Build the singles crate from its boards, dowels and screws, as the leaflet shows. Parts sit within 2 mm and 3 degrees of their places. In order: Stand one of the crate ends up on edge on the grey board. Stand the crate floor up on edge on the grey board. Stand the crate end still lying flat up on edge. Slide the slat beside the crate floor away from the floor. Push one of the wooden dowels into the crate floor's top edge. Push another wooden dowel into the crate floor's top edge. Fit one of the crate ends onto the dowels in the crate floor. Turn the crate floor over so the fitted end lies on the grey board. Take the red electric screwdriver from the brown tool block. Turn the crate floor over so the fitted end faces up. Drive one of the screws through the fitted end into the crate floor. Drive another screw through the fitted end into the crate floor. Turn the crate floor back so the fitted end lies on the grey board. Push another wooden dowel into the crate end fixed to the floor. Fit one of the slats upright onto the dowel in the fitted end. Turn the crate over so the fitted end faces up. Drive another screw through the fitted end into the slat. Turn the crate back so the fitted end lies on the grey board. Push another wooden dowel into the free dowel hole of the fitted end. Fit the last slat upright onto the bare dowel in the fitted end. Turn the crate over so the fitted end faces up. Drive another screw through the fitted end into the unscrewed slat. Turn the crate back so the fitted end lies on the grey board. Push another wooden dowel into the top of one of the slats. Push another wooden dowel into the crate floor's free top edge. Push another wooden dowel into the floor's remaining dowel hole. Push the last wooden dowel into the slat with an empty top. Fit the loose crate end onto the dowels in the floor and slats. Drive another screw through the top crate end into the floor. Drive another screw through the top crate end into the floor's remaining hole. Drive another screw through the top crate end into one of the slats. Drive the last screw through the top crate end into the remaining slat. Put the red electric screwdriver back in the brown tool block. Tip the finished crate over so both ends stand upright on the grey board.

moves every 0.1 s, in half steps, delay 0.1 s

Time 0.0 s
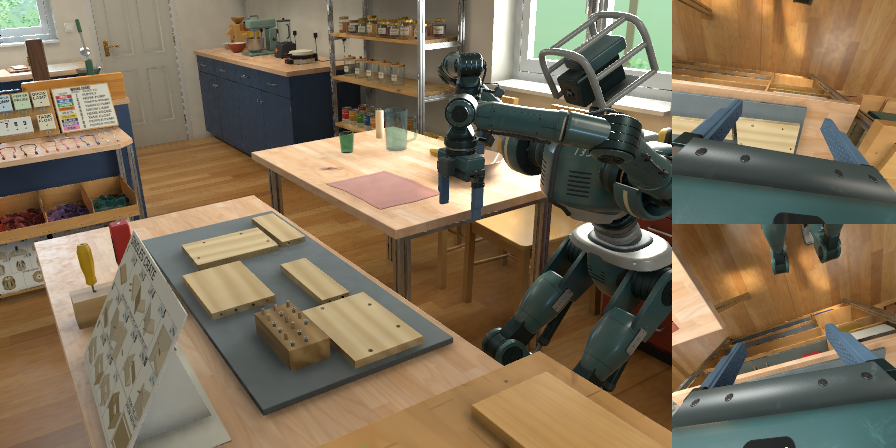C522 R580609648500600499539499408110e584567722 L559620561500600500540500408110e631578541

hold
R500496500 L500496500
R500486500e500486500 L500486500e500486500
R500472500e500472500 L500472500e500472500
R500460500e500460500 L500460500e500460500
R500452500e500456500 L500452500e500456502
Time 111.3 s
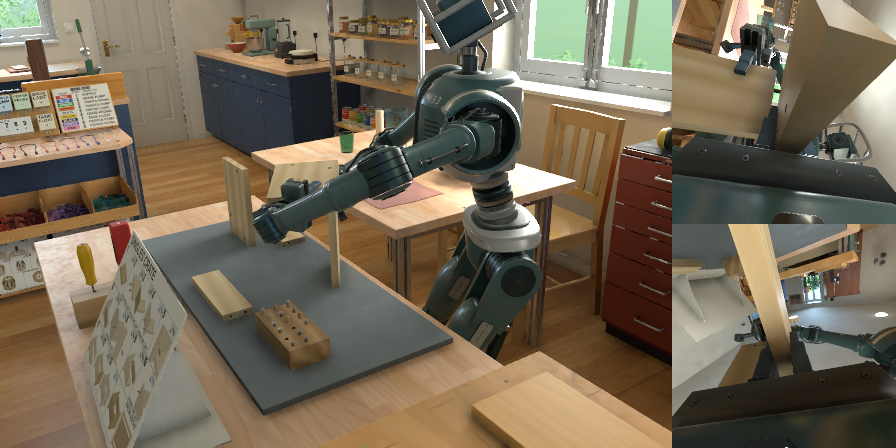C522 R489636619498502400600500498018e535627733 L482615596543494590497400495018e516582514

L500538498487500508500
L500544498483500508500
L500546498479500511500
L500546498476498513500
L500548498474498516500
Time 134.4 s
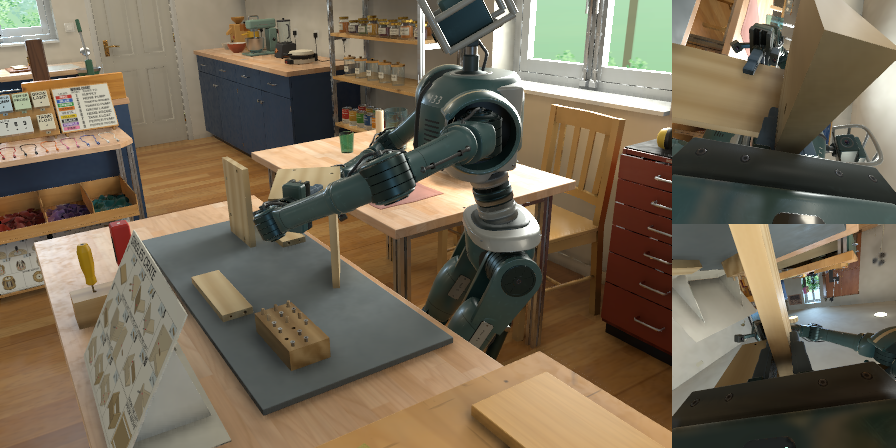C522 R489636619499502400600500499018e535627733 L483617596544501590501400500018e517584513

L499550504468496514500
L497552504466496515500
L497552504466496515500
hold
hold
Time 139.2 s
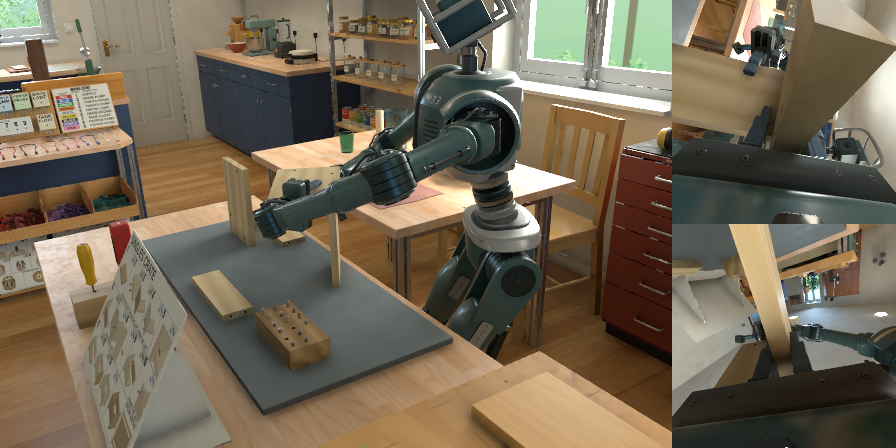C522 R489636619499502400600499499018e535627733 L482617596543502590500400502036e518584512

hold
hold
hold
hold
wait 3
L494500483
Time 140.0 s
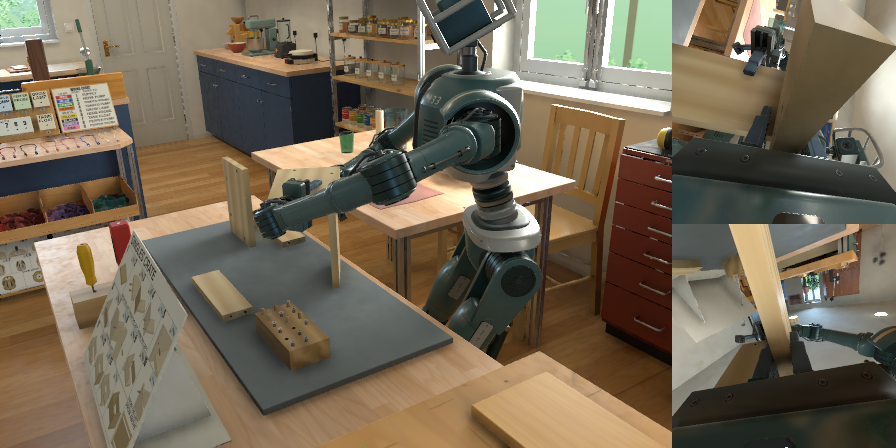C522 R489636619498502400600499498018e535627733 L482617596543502590500400502036e518584512

L483500464
L472500443
L469498431
L469498431e495500505
L474502439498498500500e493496505
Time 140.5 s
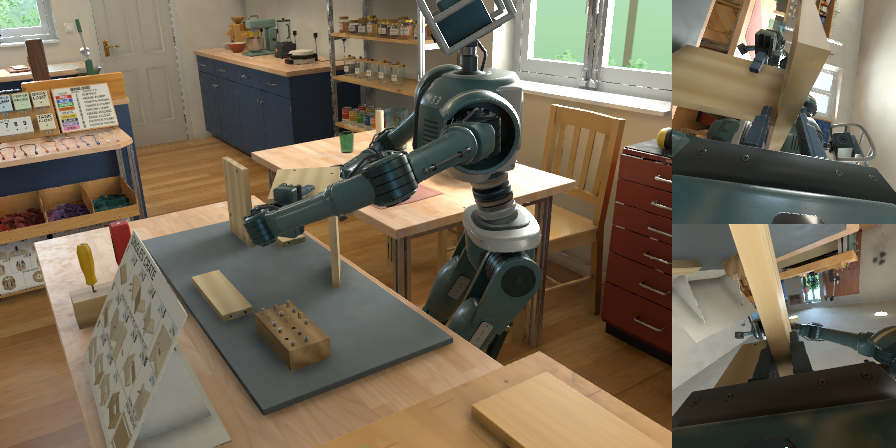C522 R489636619499502400600499498018e535627733 L477617586543502590500400502036e518585512

R500494500 L479514444498494502500
R500484500 L485526446499488504500
R500472498 L490532451497484504500
R502460498 L493530461497484506500
R502458500495500507500 L497520478
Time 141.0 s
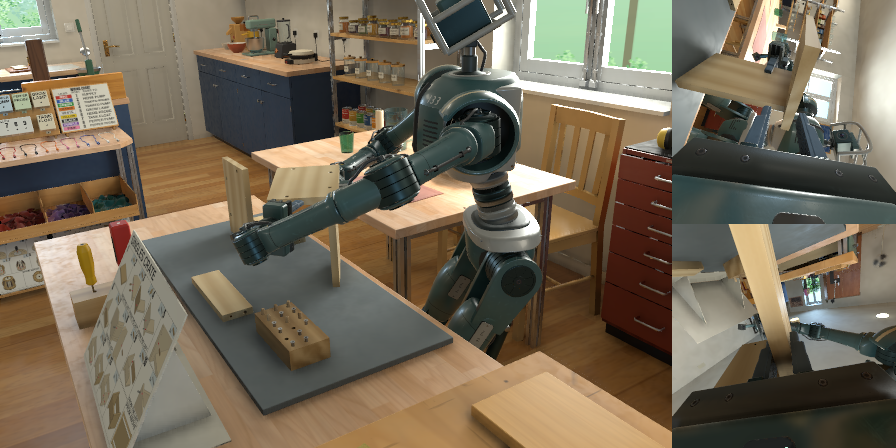C522 R488634619498505400600498498018e533625735 L472621570535505593502400504036e520586511

R498464500496500513500
R492478499495498527500
R488490500493498539500
R486500500494498547500
R484506500494500549500
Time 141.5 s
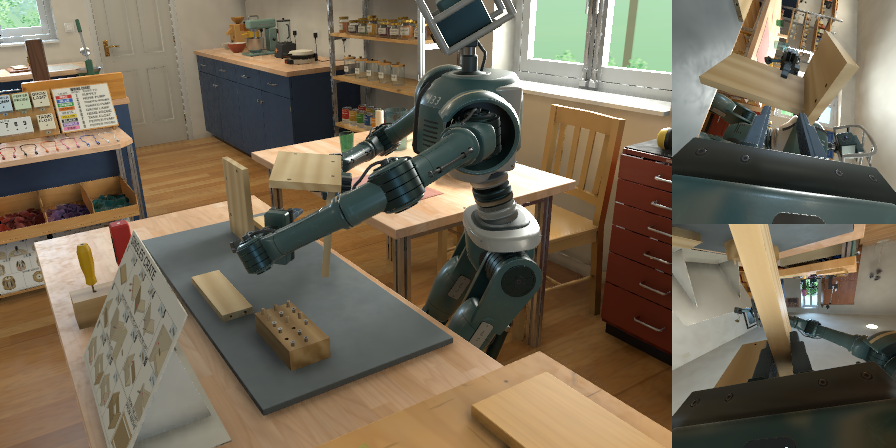C522 R487628619499503400599516500018e532623735 L471624568532506595504400505036e521587510

R482506498495500551500
R484508498495500551500
R484506498497500551500
R484508500496500549500
R484506500494500549500
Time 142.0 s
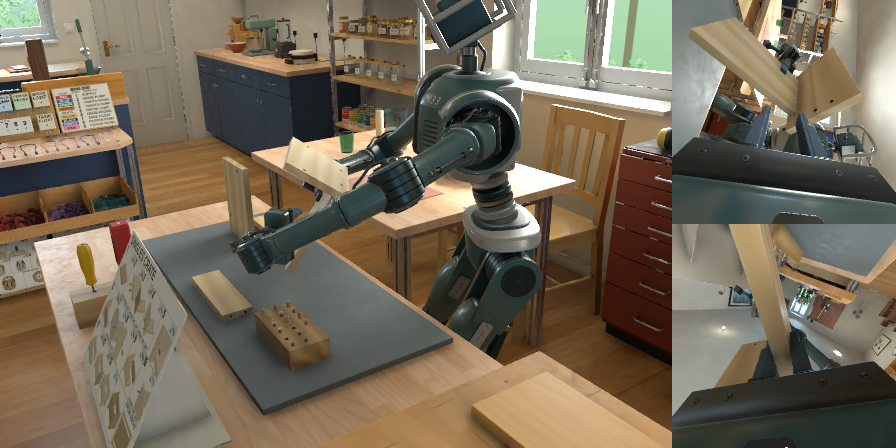C522 R483631619499502400581559500018e533630730 L471624568532506595504400505036e521587510

R482508500494500549500
R484508498497500551500
R484508498497500551500
R484506500496500549500
R482506500496502549500
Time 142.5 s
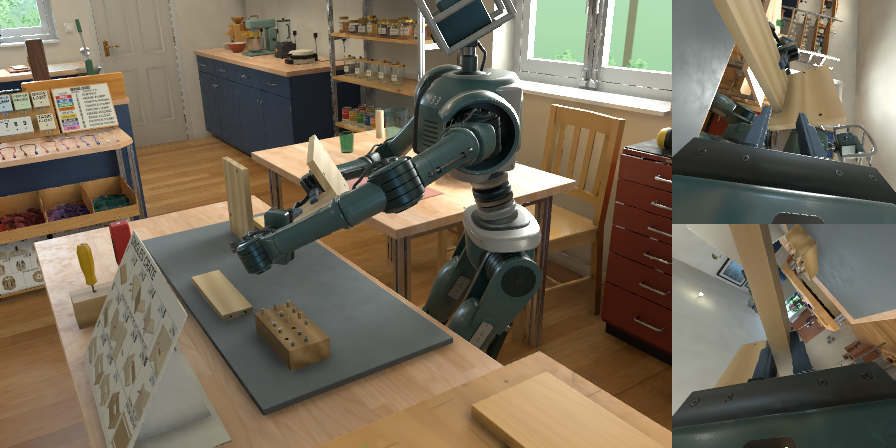C522 R477635619500501400541591501018e534636723 L471624568532506595504400505036e521587510

R484506500496502549500
R484506498494500549500
R482508498496500549500
R482508498496500547500
R484506500496500547500
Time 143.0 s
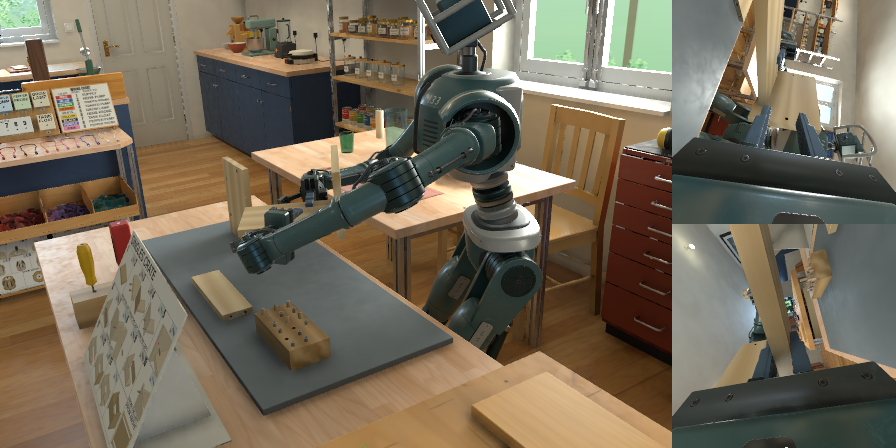C522 R473638619499501400495600501018e534639718 L471624568532506595504400505036e521587510

R484506500494500549500
R484508500496502549500
R484508500496502547500
R482506500496500547500
R484506498496500547500
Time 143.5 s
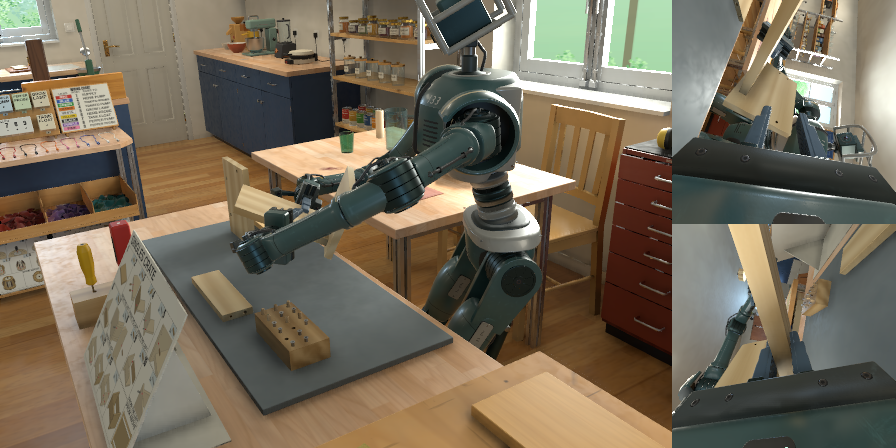C522 R469640619499501400455589501018e534641713 L471624568532506595504400505036e521587510

R482506498494502547500
R484506500494502547500
R484506500496500547500
R484506500496500547500
R482506498496500547500
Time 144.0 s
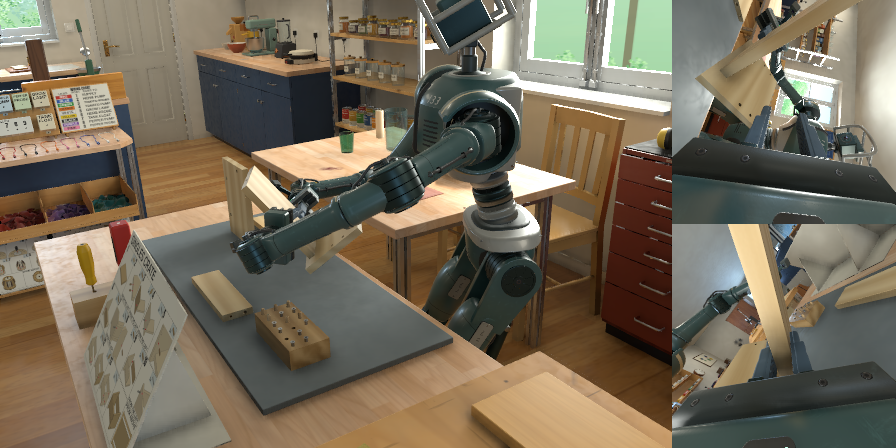C522 R464644619499500400419559501018e532643707 L471624568532506595504400505036e521587510

R482508500496502547500
R484506500496502547500
R484508500496502545500
R486512498495500539500
R490518499496500529500
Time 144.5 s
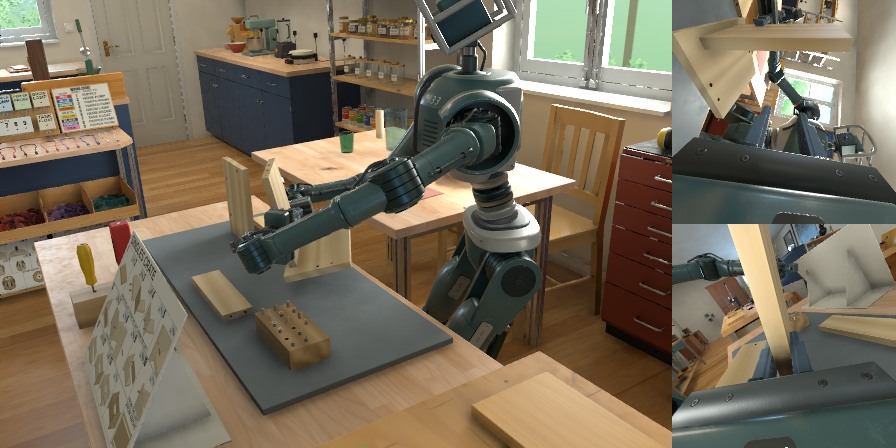C522 R459647619499500400401517501018e530643702 L471624568532506595504400505036e521587510

R494520501496500517500
R498518500497500506500
R500510500
hold
R502494500496500499500
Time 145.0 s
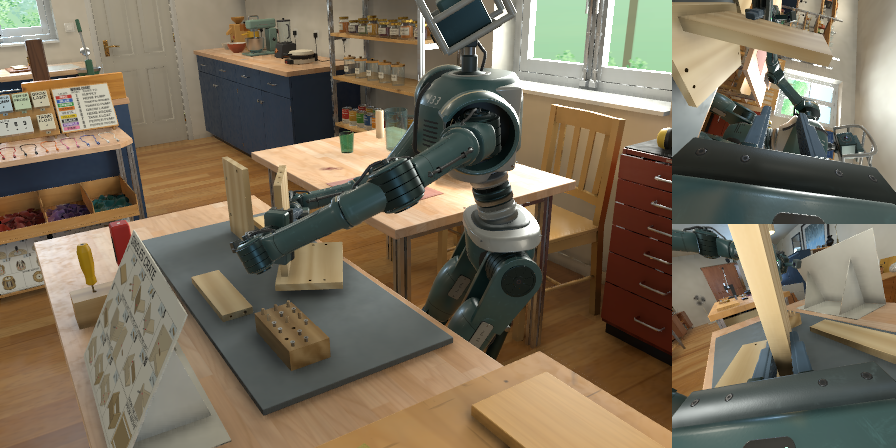C522 R458652619499500400400500501018e529643699 L471624568532506595504400505036e521587510

hold
R502496500
R502504500494500497500
R502512498492500497500
R502514498492500497500
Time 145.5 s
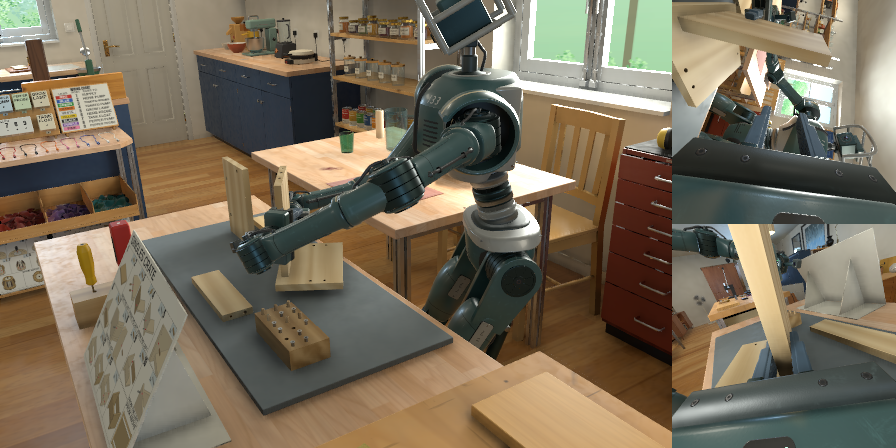C522 R458653619499499400400501501018e529643698 L471624568532506595504400505036e521587510

R502510500
R502504500
R500502500
R500502500
R500502500
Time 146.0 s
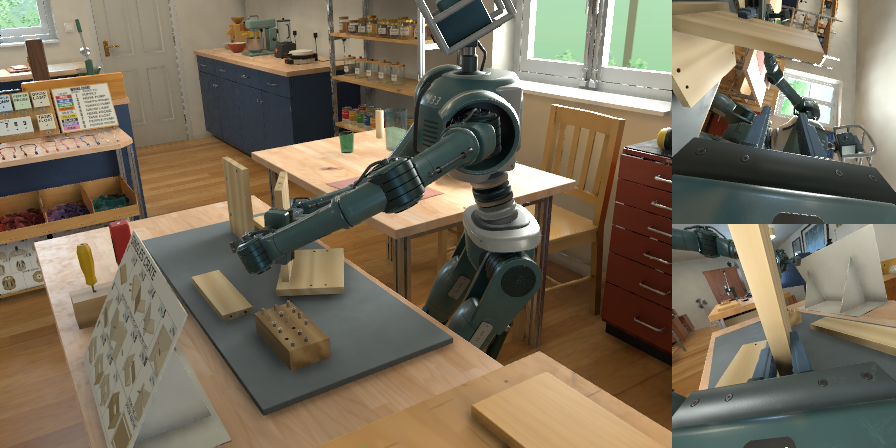C522 R458656619499497400400501501018e529644696 L471624568532506595504400505036e521587510

R502502500
R502500500
R502502500
hold
hold
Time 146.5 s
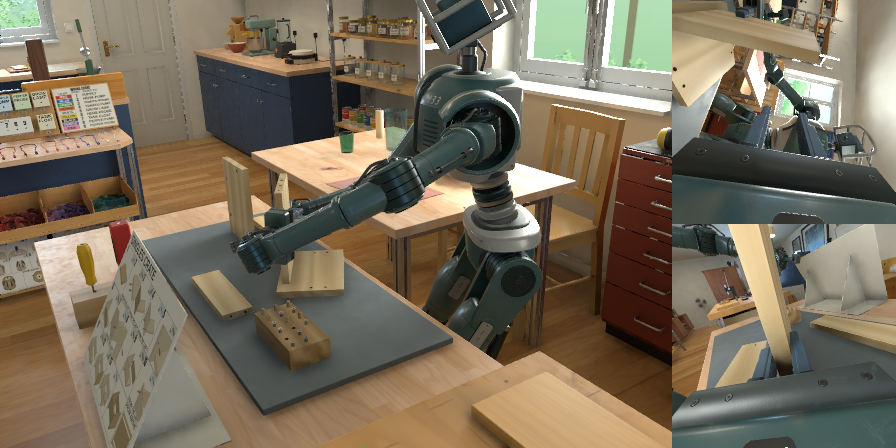C522 R458657619499497400400501501018e529644696 L471624568532506595504400505036e521587510

hold
hold
R500502500498500498500
R500502500500500500500
R500502500502500500500
hold
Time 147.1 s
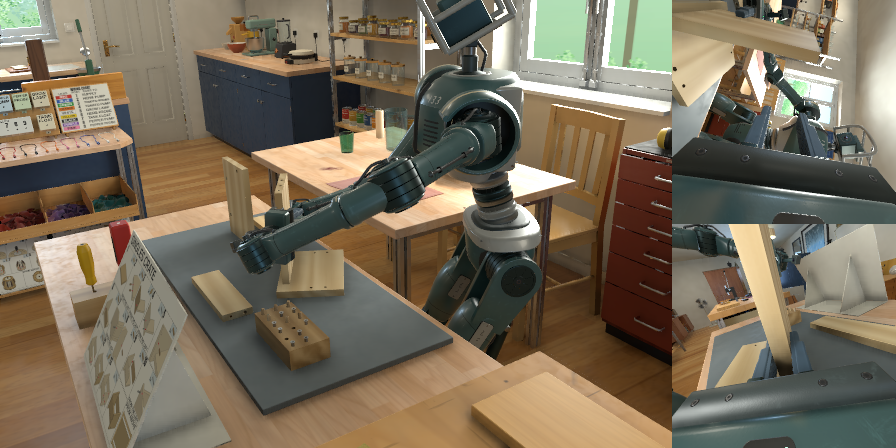C522 R458657619499497400400501501018e529644696 L471624568532506595504400505036e521587510

hold
R500498500496500497500
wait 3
R500500500500500500520
hold
R500500500500500500500
hold
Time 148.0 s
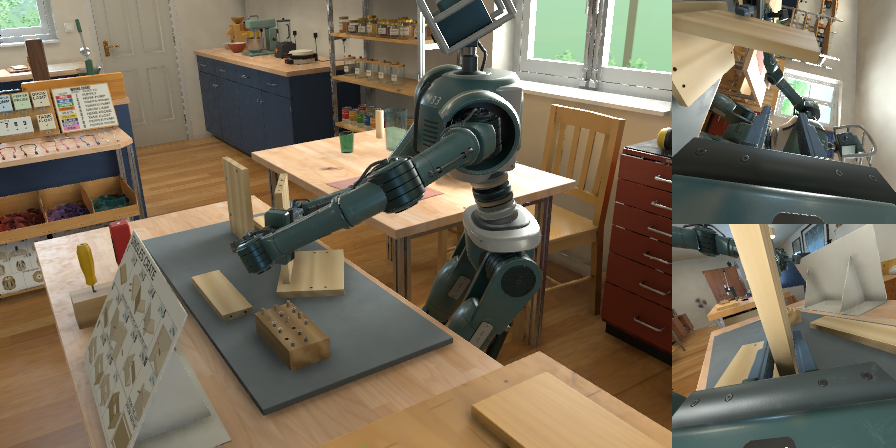C522 R458657619499497400400501501035e529644696 L471624568532506595504400505036e521587510

hold
hold
hold
hold
hold
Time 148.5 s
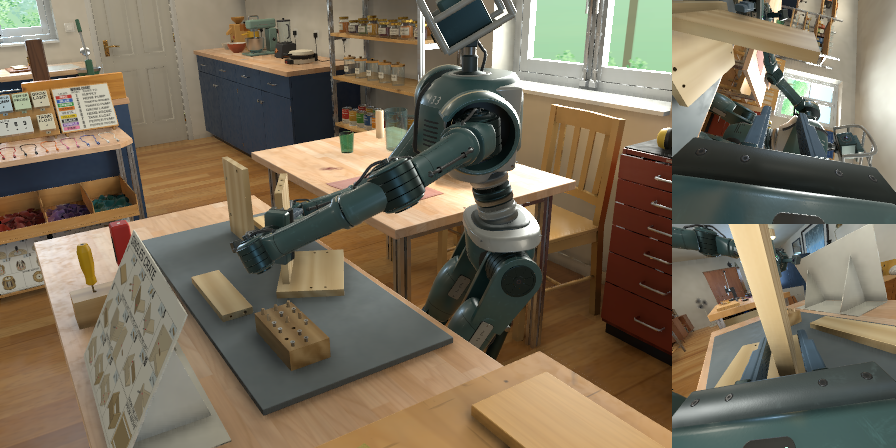C522 R458657619499496400400501501038e529644696 L471624568532506595504400505036e521587510

R500504516506500501500
R500506534
R501504554504500501500
R500502563
R500500563
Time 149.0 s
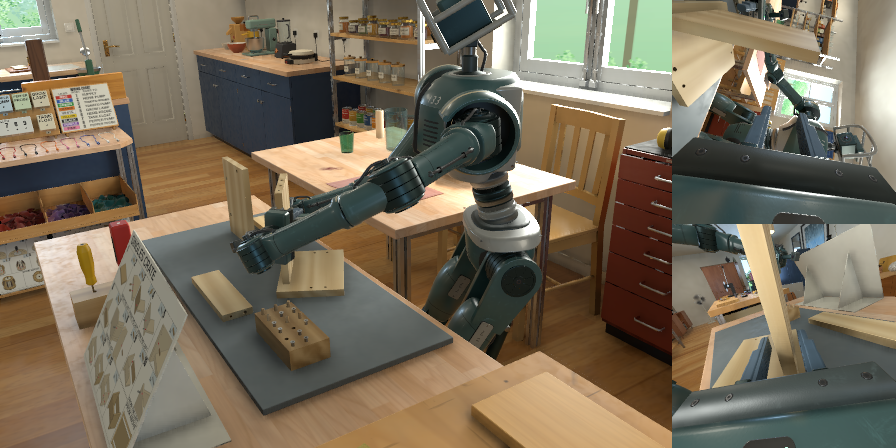C522 R458658627499500400400500501038e530643702 L471624568532506595504400505036e521587510

R505500554498500500500
R515490538494506501500
R529476520490512501500
R551466501482522502500
R568460493476530503500
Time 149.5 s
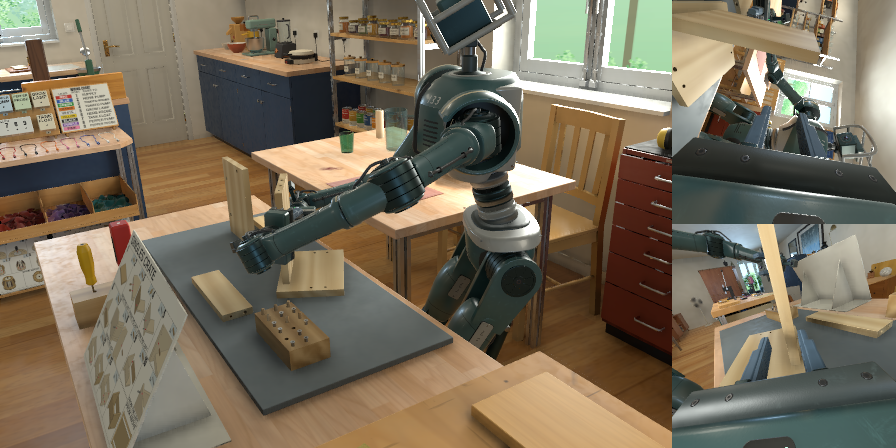C522 R461656637495496400400499505038e537645708 L471624568532506595504400505036e521587510

R579470490474534501500
R579480490472534504500
R567494489476530503500
R548502494482522502500
R526504497490512501500
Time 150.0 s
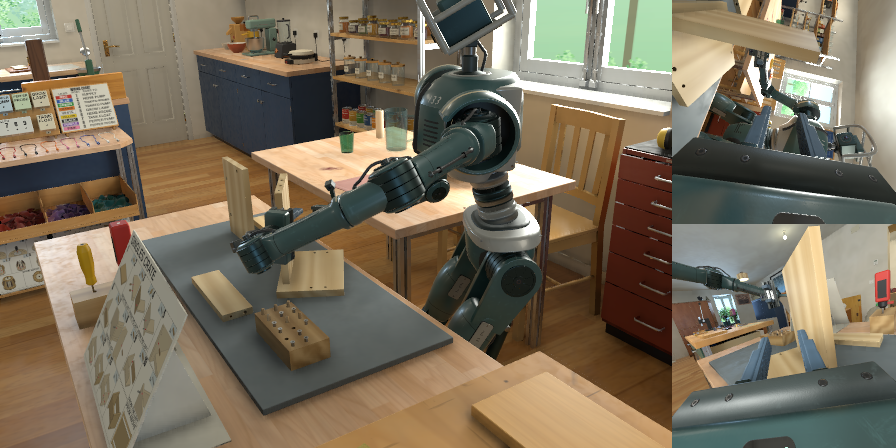C522 R480650635468475409406501533038e569655707 L471624568532506595504400505036e521587510

hold
hold
hold
R500496500 L500496498
R500484500e500484498 L500482498e502482498
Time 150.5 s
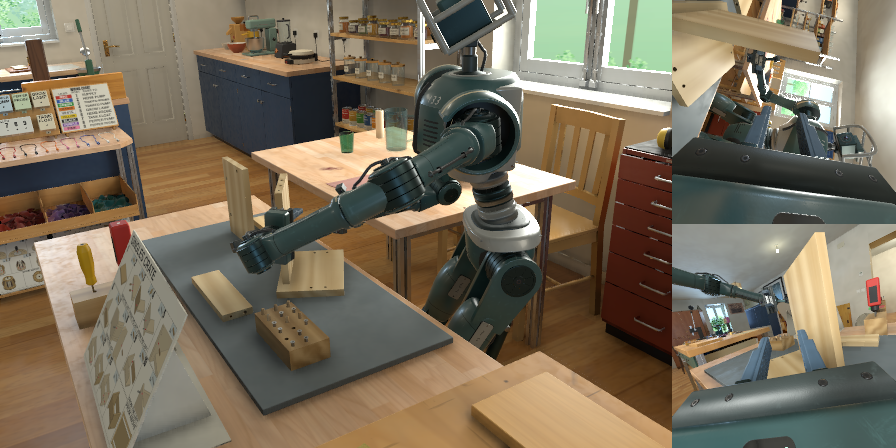C522 R483650634463471412408502538038e575655704 L471624568532506595504400505036e521587510

R500466500e500466498 L500466500e502466498
R500452500e500456500 L500452502e502454498
R500448500e500456502 L500450500e504454498
R500452500e500456502 L500452500e502454498
R500456500e500456500 L500456500e502456498
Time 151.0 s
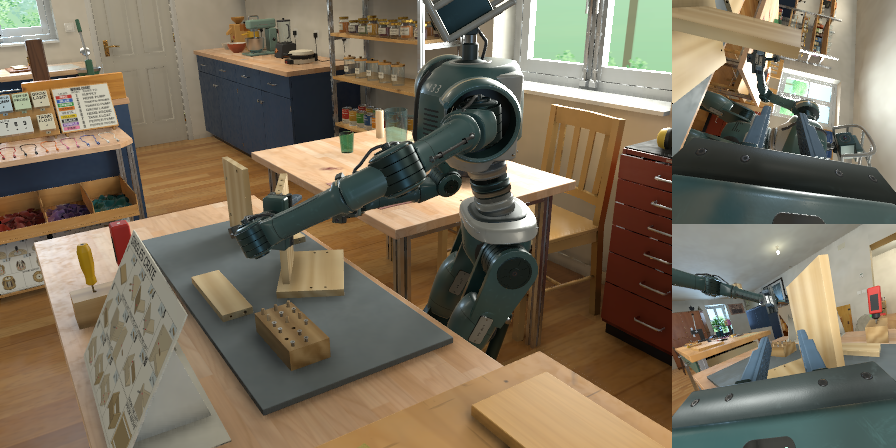C522 R483641634463471412407502538038e575647704 L471614568532506595504400505036e522578509

R500462500e500458498 L500462500e500458500
R500474500e499462496 L500474500e498466502
Re499480496 Le498482502
L500500500
hold
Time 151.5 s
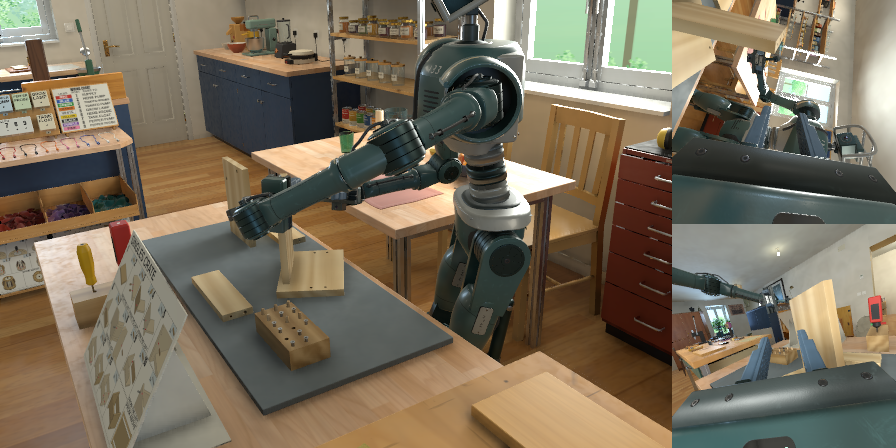C522 R483633634463471412407502538038e575638704 L471606568532506595504400505036e521569510

hold
hold
B500500502
B500499512
B501497528
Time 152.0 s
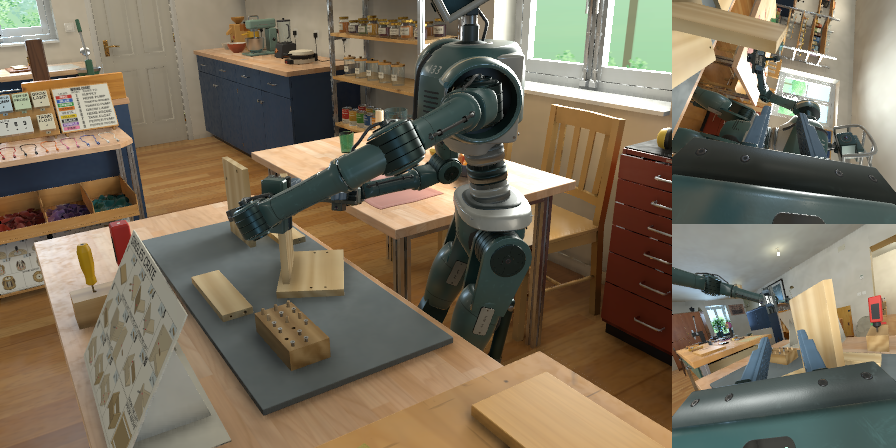C522 R483633634464471412407502537038e574638704 L472606567531506595504400505036e523569509

B502495545
B503493558
B503492566
B503492570
B503492569
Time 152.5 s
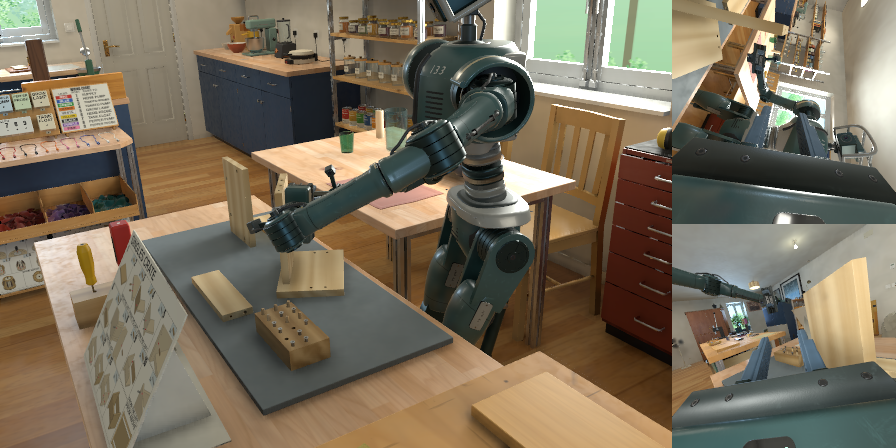C522 R482633620479471407402502522038e561638704 L482606552515506599503400506036e541569503

B503493563
B502494553
B502496540
B501497524
B500499511
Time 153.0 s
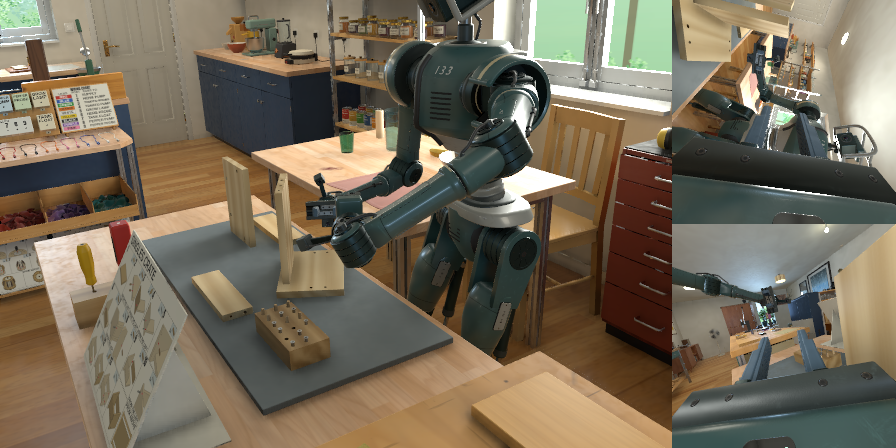C522 R485633602499471404400502500038e544638701 L499606535494506600502400506036e567569500

B500499512
B500497527
B500494544
B499493558
B499492566
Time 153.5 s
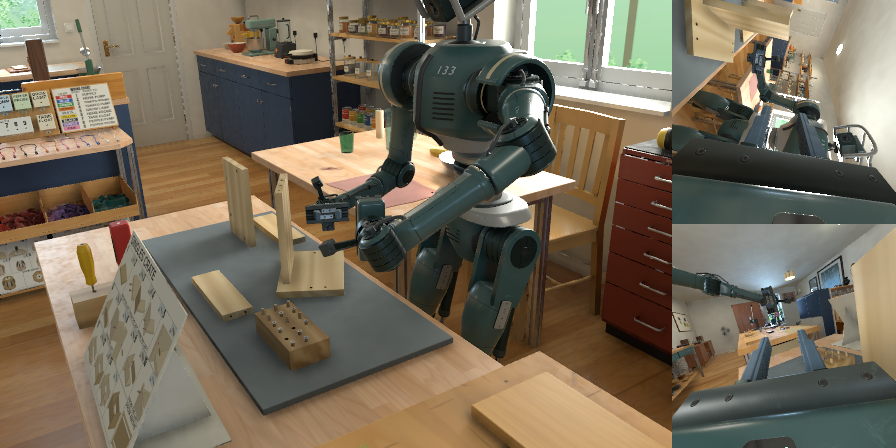C522 R487633595508471405400502491038e537638698 L507606530485506599501400506036e578569501

B500492570
B500491569
B500492563
B500493553
B500496540
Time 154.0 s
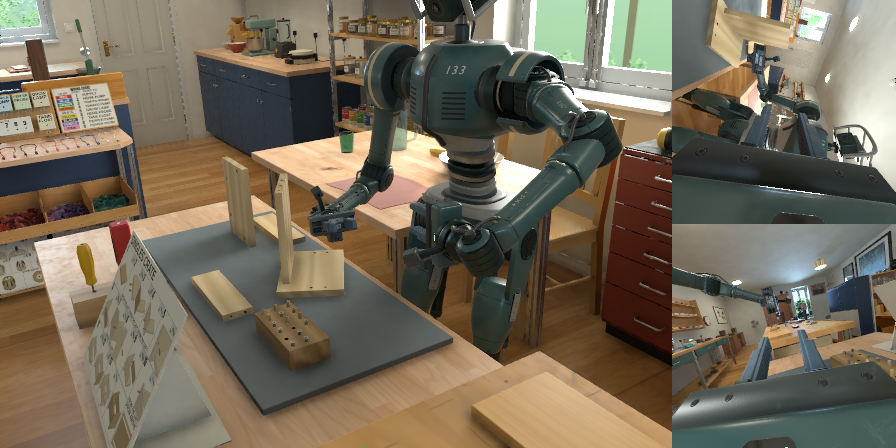C522 R497633577531471409405502467038e521638690 L532606519461506592500400506036e608569508

B500498524
B500499511
B499498513
B498497527
B497495544
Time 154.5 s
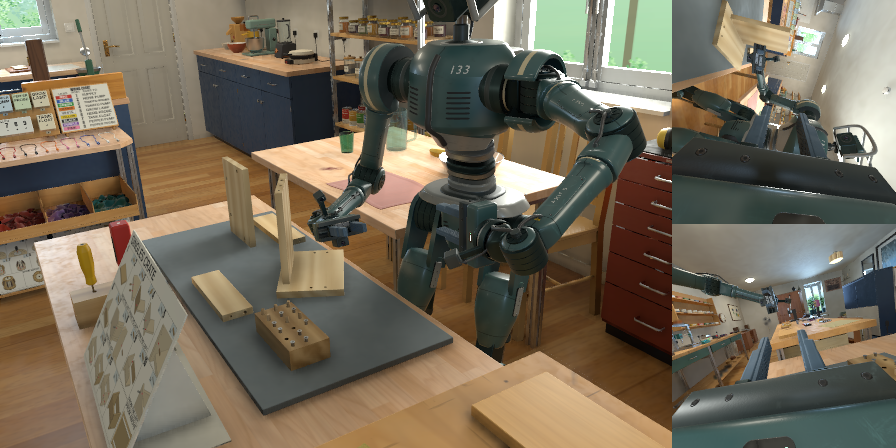C522 R502633571539471413409502459038e515638685 L542606517453506588499400506036e619569513

B497494558
B497492566
B496492570
B496492568
B497493563
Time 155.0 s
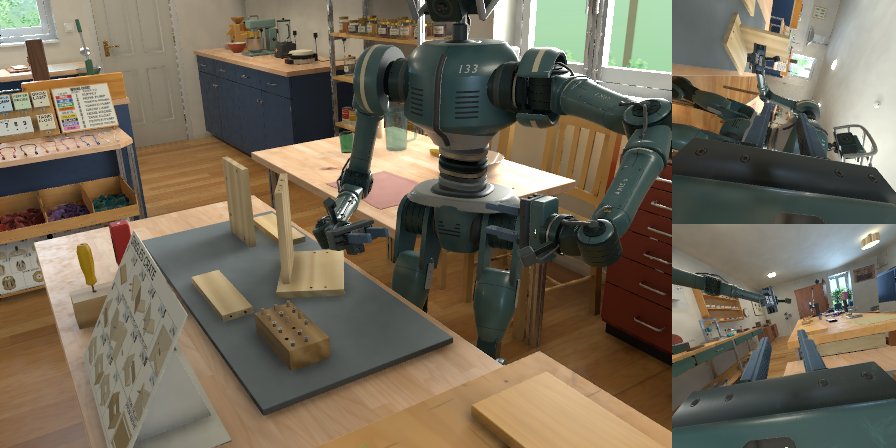C522 R517633560556471423419502441038e505638675 L567606515436506576498400506036e643569528

B498494552
B498496539
B498498522
hold
hold
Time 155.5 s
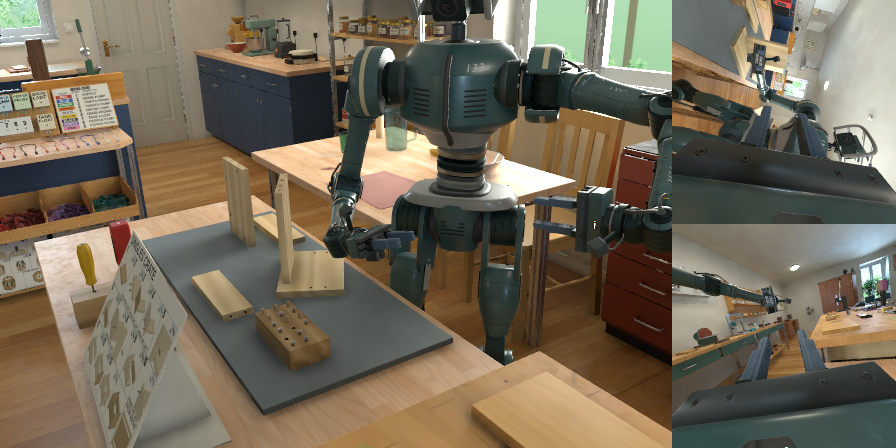C522 R530633554569471433431502428038e499638665 L588606519423506564497400505036e660569544

hold
hold
hold
hold
R496502501502502500500
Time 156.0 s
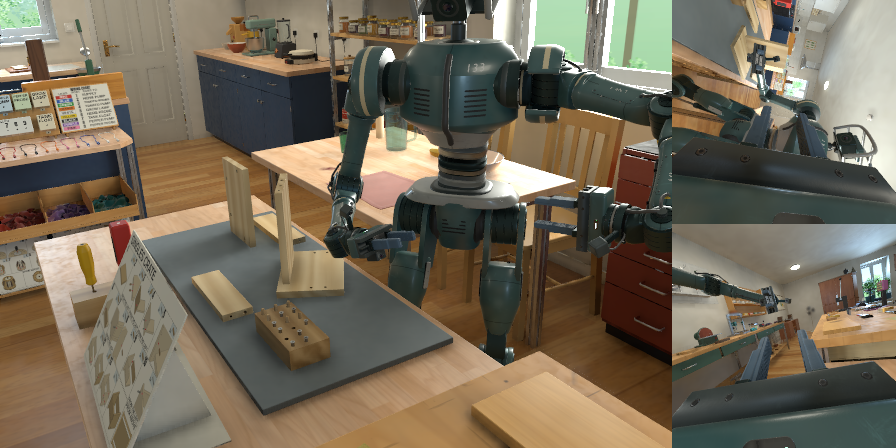C522 R530633554569471433431502428038e499638665 L587606519424506564497400505036e660569544

R486504502504506503500
R471508506507514505500e481490527
R455512510511520509500e469484542
R442514518515526510500e461476556
R432512523520532514500e456468566
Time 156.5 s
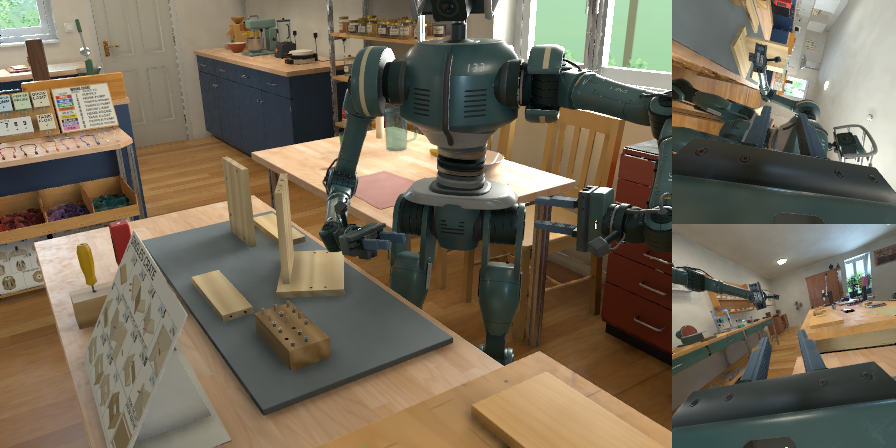C522 R522635556562479424423503436038e496636670 L587606519424506564497400505036e660569544

R427508528520534516500e451458571
R428502534520534516500e445448570
R432496537520534516500e442438568
R441490542520534516500e444432562
R449484543520532514500
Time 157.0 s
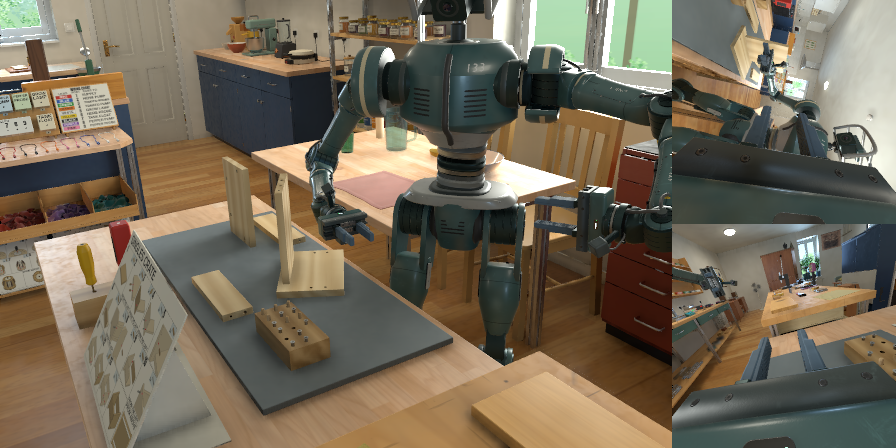C522 R504635564537502407407500463038e482624688 L587606519424506564497400505036e660569544

R461480539518528512500
R470478536516522512500
R480480533513518510500
R487482528511516507500
R493486523509512505500
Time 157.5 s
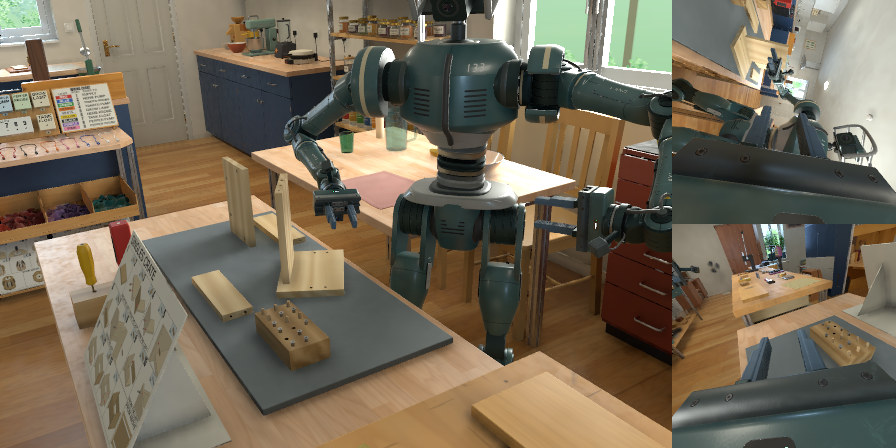C522 R496630575515520403402494484038e467605698 L587606519424506564497400505036e660569544

R496492515504508503500
R499496506
hold
hold
hold
R496482486502500500528
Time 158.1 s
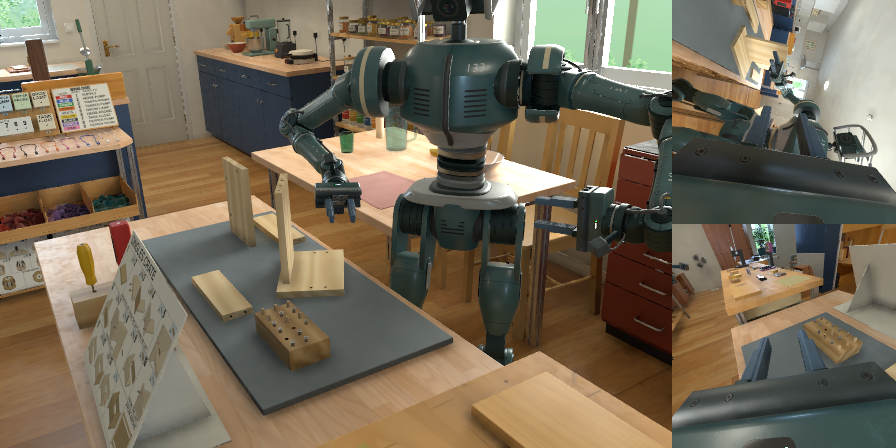C522 R495629577510523403401493488038e464599699 L587606519424506564497400505036e660569544

R490460471
R482440456
R477430445501500496500
R469430435505502489500e451464432
R461440430509506479500e470488439
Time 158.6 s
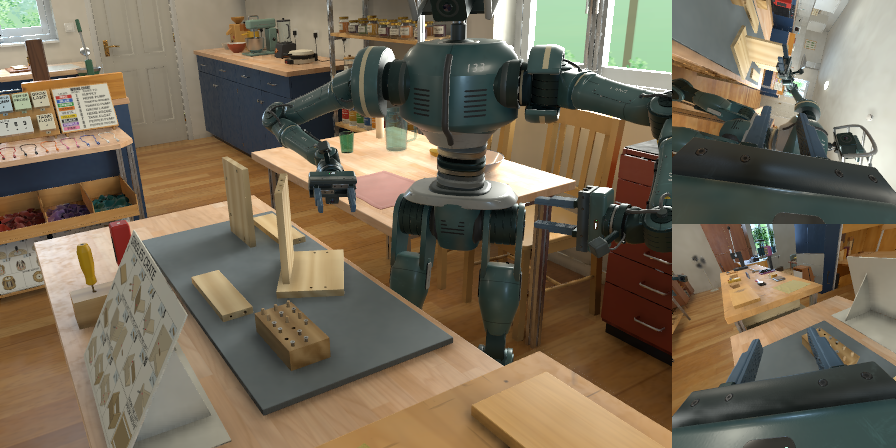C522 R492617569510524403401494488066e452591687 L587606519424506564497400505036e660569544

R452454426512510468500e478500440
R446464424515512460500e482500436
R438468425518518453500
R432468430520522449500
R428470443519526445500
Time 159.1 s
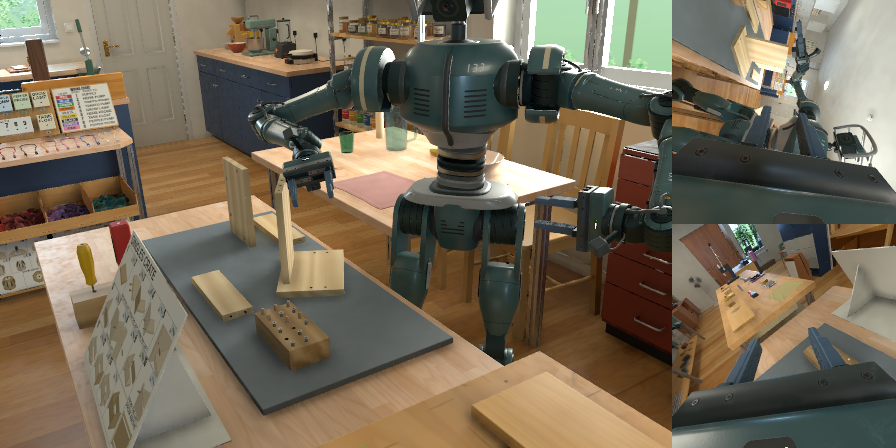C522 R478605549508532406403525500066e445589671 L587606519424506564497400505036e660569544

R424474455519528443500
R423482470517532443500
R423486484517536443500
R425492500515538446500
R425496512513540448500
